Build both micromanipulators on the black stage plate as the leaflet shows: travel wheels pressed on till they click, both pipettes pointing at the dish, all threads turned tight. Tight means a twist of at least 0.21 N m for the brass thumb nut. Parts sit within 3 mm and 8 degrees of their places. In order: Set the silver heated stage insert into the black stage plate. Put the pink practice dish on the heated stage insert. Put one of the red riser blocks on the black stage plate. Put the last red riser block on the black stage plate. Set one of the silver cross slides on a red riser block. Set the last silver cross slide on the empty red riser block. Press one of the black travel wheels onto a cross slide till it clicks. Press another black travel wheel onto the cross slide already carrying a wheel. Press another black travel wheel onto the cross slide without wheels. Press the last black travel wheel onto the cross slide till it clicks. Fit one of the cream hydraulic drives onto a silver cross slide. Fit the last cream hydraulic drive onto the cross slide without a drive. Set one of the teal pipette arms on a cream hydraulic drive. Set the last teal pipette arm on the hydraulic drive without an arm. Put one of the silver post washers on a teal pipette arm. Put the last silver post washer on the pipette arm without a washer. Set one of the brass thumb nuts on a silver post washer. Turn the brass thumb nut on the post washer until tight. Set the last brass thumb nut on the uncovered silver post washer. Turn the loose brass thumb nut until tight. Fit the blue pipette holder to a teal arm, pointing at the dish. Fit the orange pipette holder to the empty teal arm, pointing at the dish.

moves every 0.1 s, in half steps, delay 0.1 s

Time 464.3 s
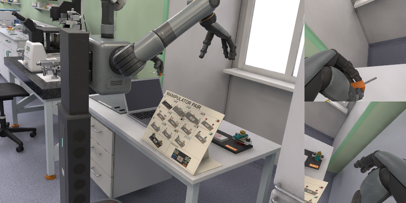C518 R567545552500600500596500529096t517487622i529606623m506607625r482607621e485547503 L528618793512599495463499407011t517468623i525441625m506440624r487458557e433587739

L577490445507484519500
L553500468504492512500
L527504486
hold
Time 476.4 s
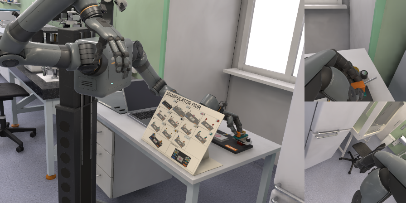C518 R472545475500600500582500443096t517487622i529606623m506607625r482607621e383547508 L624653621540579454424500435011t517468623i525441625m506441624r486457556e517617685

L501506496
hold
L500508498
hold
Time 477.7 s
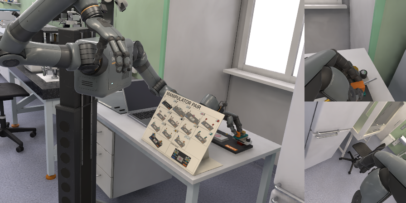C518 R472545475500600500582500443096t517487622i529606623m506607625r482607621e383547508 L624653620539580454424500435011t516468623i525441625m506440624r486457556e517617685

L498506500
hold
L498508498
hold
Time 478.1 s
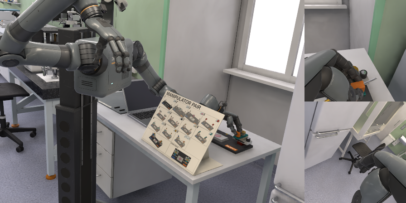C518 R472545475500600500582500443096t517487622i529606623m506607625r482607621e383547508 L624653620540579454424500435011t516468623i525441625m506440624r486457556e517617685

L496504501t503485496i499511496
L494504501
hold
L496502501
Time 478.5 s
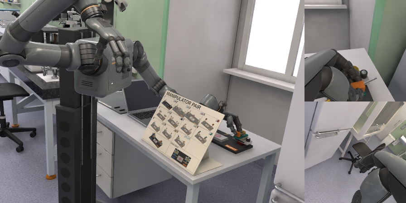C518 R472545475500600500582500443096t517487622i529606623m506607625r482607621e382547508 L623653621540579454424500435011t516468623i525441625m506440625r486457556e516617685

L498502502
L500504500
L500506500
hold
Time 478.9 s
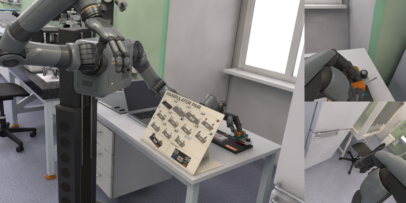C518 R472545475500600500582500443096t517487622i529606623m506607625r482607621e382547508 L623653621539579454424500435011t517468623i525441625m506440624r486457556e516617685

L498508500
L498506502
L499504504
hold
L499502506
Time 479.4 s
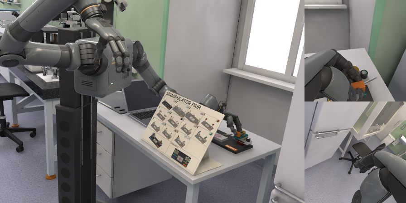C518 R472545475500600500582500443096t517487622i529606623m506607625r482607621e383547508 L624653621539579454424500435011t517468623i525441625m506441624r486457556e516617685

L501500504
L503502505
L504500503
hold
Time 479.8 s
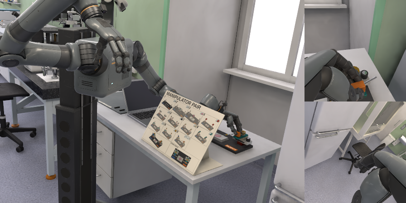C518 R472545475500600500582500443096t517487622i529606623m506607625r482607621e382547508 L624653621539580454424500435011t517469624i525442625m506441624r486457556e517617685

L504502501
L504504501
L502504502
L500506502
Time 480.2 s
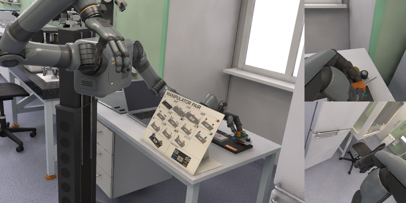C518 R472545475500600500582500443096t517487622i529606623m506607625r482607621e383547508 L624653621539580454424500435011t517469624i525442625m506441624r486457556e517617685

hold
L500508502
L500510502
Lt501484495m500504499
L504508501
L504506499
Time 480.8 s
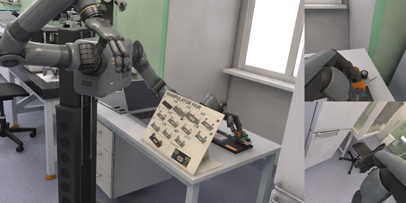C518 R472545475500600500582500443096t517487622i529606623m506607625r482607621e383547508 L624653621539579454424500435011t517469624i524442625m506441624r486457556e516617685

L505506497
L505504495
L502504498
L500504500
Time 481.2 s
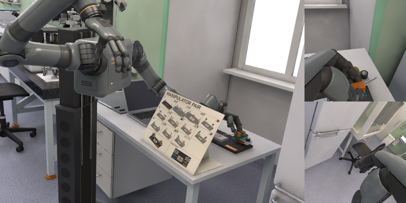C518 R472545475500600500582500443096t517487622i529606623m506607625r482607621e383547508 L624653621539580454424500435011t517469624i524442625m506441624r486457556e517617685

L502506500
hold
L500508500
hold
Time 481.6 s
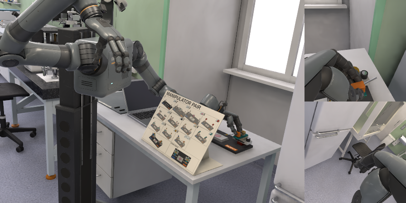C518 R472545475500600500582500443096t517487622i529606623m506607625r482607621e383547508 L624653621539580454424500435011t516469624i524442625m506441624r486457556e517617685

L501504496
L502504492
hold
L502502492
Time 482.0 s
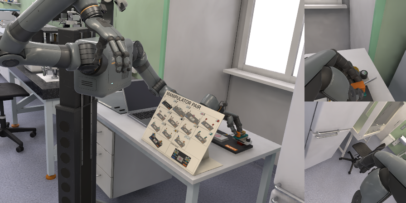C518 R472545475500600500582500443096t517487622i529606623m506607625r482607621e383547508 L624653621539580454424500435011t516469623i524442625m506441624r486457556e517617684

L499502496
L498504498
L500506498
hold
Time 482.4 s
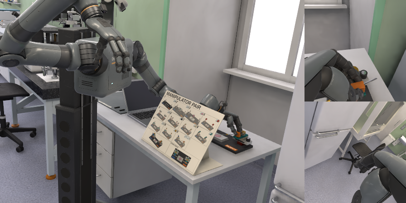C518 R472545475500600500582500443096t517487622i529606623m506607625r482607621e383547508 L624653621539580454424500435011t516469623i524442625m506441624r486457556e517617684

L500508498
L498506498
L497504495
L497504493
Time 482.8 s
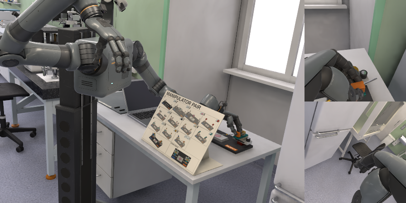C518 R472545475500600500582500443096t517487622i529606623m506607625r482607621e383547508 L624653620539580454424500435011t516469623i524442625m506440625r486457556e516617684

L497502493
L496502497
L496502499
L498504500
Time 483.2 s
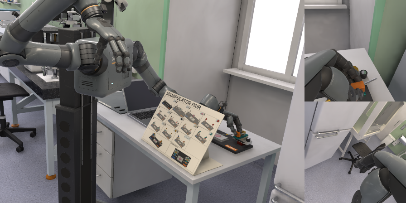C518 R472545475500600500582500443096t517487622i529606623m506607625r482607621e383547508 L624653620539580454424500435011t516468623i524442625m506440625r486457556e516617685

L498506500
hold
hold
L496504499
Lt504483495i499510497m500505498
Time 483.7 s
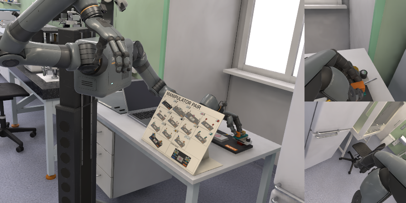C518 R472545475500600500582500443096t517487622i529606623m506607625r482607621e382547508 L624653620539580454424500435011t516469623i524442625m506440625r486457556e516617685

L498506500
L500506500
L500508500
hold
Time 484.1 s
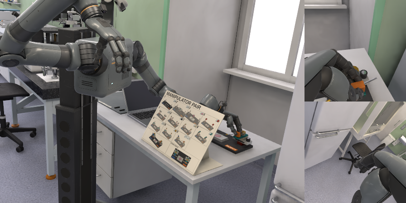C518 R472545475500600500582500443096t517487622i529606623m506607625r482607621e382547508 L624653621539579454424500435011t517468623i525441625m506440624r486457556e516617685

L498506500
L495504503
hold
hold
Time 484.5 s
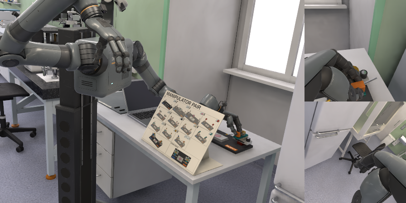C518 R472545475500600500582500443096t517487622i529606623m506607625r482607621e382547508 L623653621539579454424500435011t517468623i525441626m506440624r486457556e516618685

L497502504
L500502502
L502504502
L500506502
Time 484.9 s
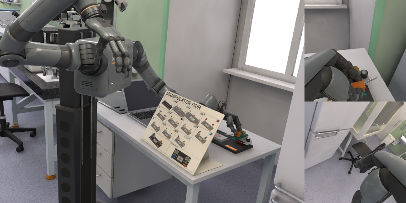C518 R472545475500600500582500443096t517487622i529606623m506607625r482607621e383547508 L623653621539579454424500435011t517468623i525441626m506440624r486457556e516617685

hold
L500508502
L502506502
L501504504t502484495i499511496m500504499
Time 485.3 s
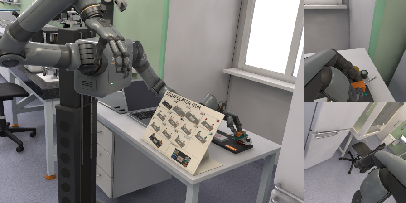C518 R472545475500600500582500443096t517487622i529606623m506607625r482607621e383547508 L624653621539579454424500435011t517468624i525441626m506441624r486457556e516618685

hold
L504500503
L505502503
L504502503
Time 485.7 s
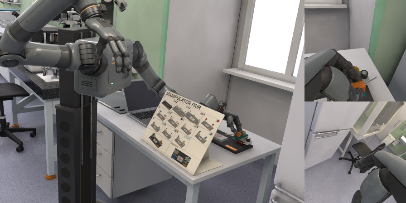C518 R472545475500600500582500443096t517487622i529606623m506607625r482607621e383547508 L624653621539580454424500435011t517468624i525441625m506441624r486457556e516617685

L502500498
L504500501
L502502500
L502504500
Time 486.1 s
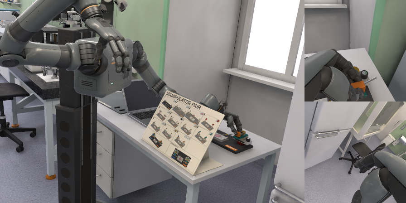C518 R472545475500600500582500443096t517487622i529606623m506607625r482607621e383547508 L624653621539580454424500435011t517468624i525441625m506441625r486457556e516617685

L502506500
hold
L500508500
L501506496
L501504496
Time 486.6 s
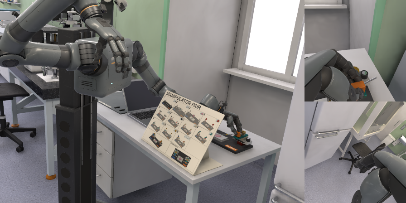C518 R472545475500600500582500443096t517487622i529606623m506607625r482607621e383547508 L624653621539580454424500435011t517468624i525441625m506440625r486457556e516618684

L501504496
L501502496
L499500494
hold
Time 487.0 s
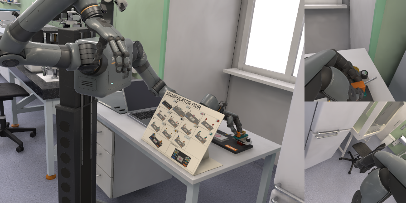C518 R472545475500600500582500443096t517487622i529606623m506607625r482607621e383547508 L624653621539580454424500435011t517468623i525441625m506440625r486457556e516618684

L501498496
hold
L500502498
L500504498
L500508498
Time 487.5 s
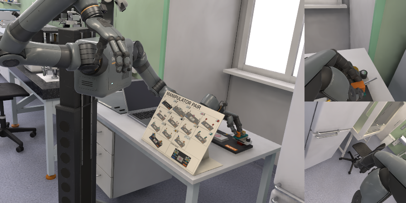C518 R472545475500600500582500443096t517487622i529606623m506607625r482607621e383547508 L624653621539580454424500435011t516468623i525441625m506440625r486457556e516618684

hold
hold
hold
L498504500
hold
